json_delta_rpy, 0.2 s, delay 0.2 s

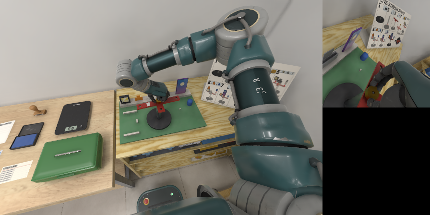R 498 -90 189, 1 -4 -100, 10 -99 4, 21, tips 15 29 124, 24 66 126, 6 64 125, -10 43 56, -22 42 51. Base. Head -13 53. Camera 125 -18 633, 58 -13 -80, -22 -97 0

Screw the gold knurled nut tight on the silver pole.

{"arm": {"position": {"x": 0.4, "y": 0.4, "z": 0.1}, "grip": 0.26, "thumb": {"thumb_x": 0.9, "thumb_y": -1.3, "thumb_z": 0.0}, "index": {"index_x": -0.1, "index_y": 3.2, "index_z": 0.1}, "middle": {"middle_x": 0.0, "middle_y": 2.1, "middle_z": -0.9}}}
